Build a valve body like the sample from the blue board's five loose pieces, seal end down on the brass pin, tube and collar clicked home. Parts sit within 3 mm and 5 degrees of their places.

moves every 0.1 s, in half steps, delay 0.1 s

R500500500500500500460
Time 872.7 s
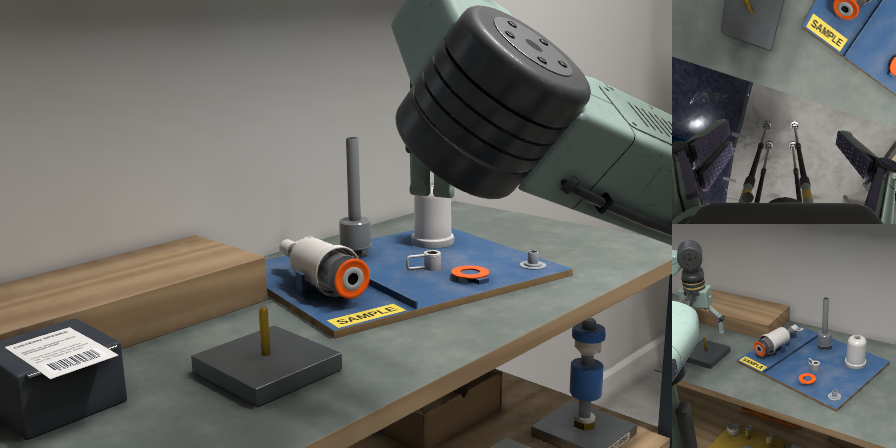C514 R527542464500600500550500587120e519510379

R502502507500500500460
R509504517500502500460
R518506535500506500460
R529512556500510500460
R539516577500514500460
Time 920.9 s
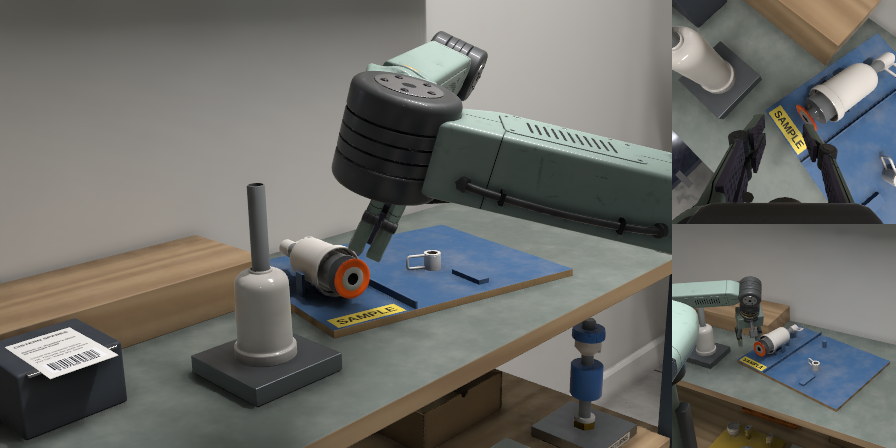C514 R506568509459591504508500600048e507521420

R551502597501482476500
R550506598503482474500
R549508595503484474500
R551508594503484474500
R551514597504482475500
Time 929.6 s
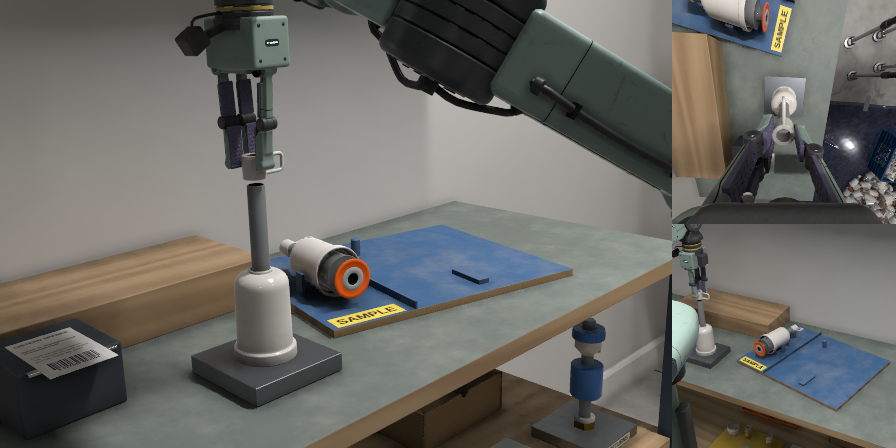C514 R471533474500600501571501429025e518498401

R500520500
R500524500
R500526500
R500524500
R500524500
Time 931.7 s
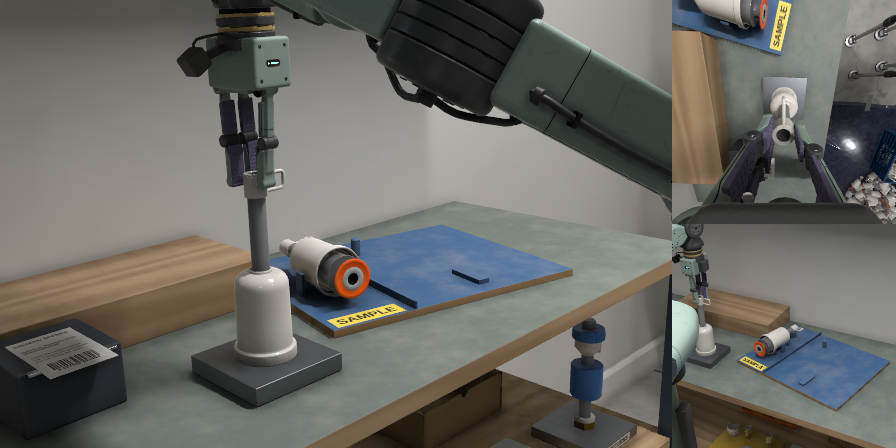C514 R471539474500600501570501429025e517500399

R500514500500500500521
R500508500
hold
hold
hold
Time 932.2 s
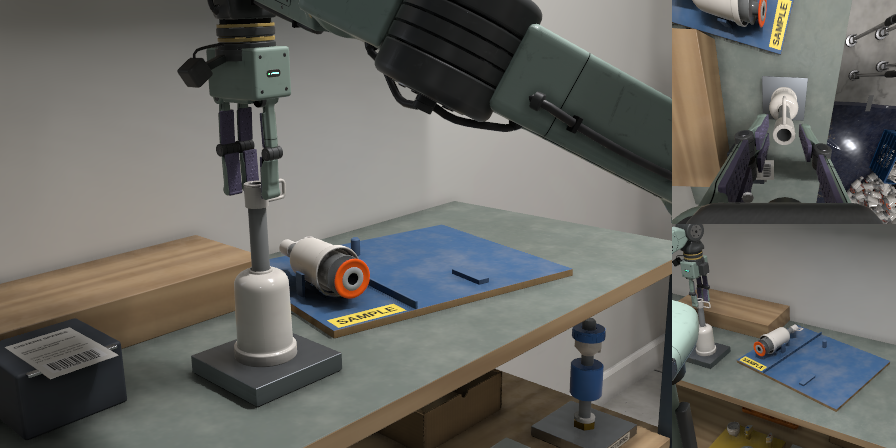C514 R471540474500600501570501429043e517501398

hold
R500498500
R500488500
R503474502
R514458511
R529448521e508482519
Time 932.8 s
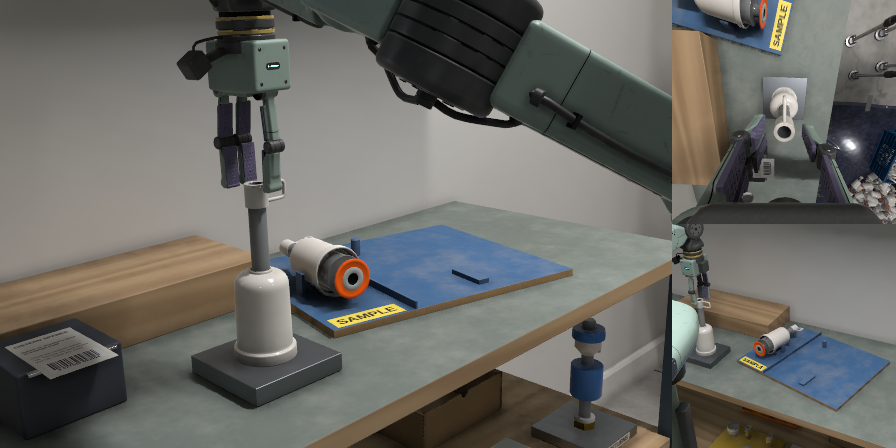C514 R471538474500600501570501429046e517500399

R554462538e499500517
R577482554e495502522
R582496560e500496523
R582498560e502492527
R579500555e494506531
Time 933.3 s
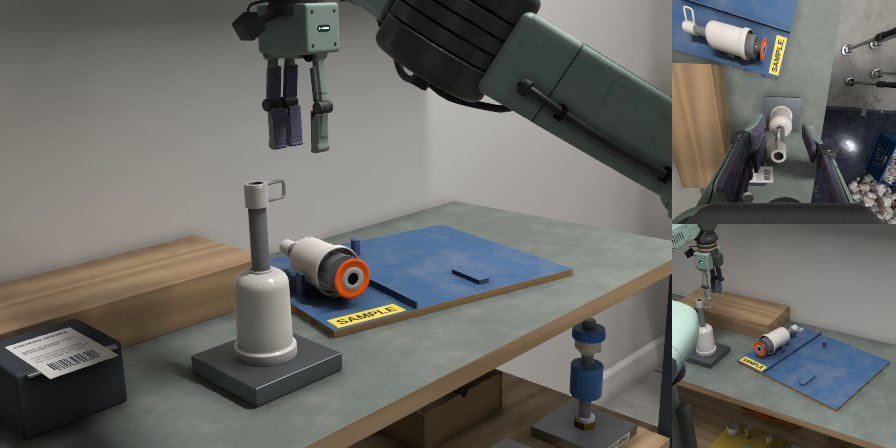C514 R487529485499600501570501429046e518498405

R565502547e491514531
R545502533e494508523
R529500521
R515500510
R506500505
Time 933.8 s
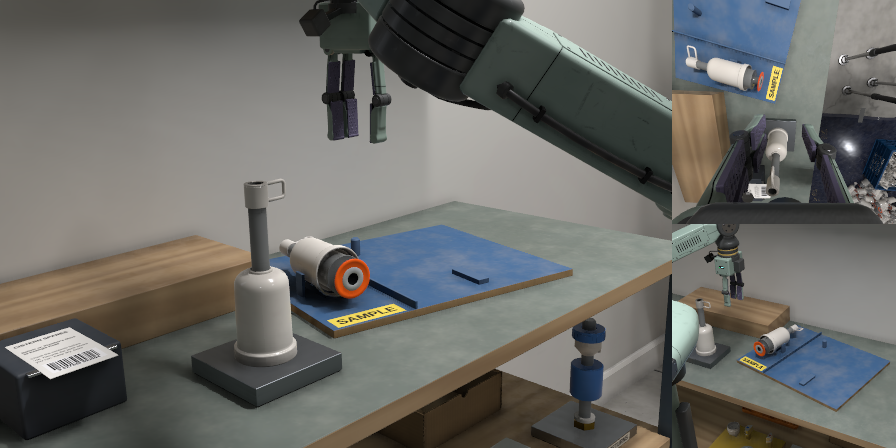C514 R503529496499600500570501429046e517498412

R503500502
hold
R500500500
hold
hold
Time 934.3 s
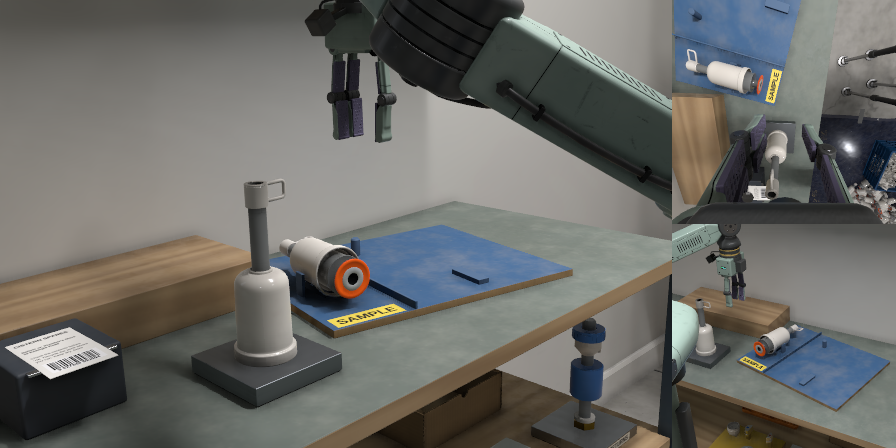C514 R504529497500600501570501429046e517498412

hold
hold
hold
hold
hold
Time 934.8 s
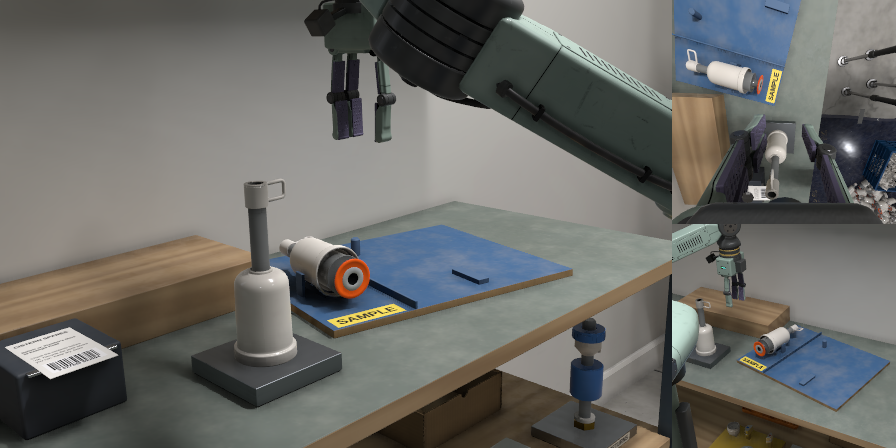C514 R504529497500600501570501429046e517498412

done
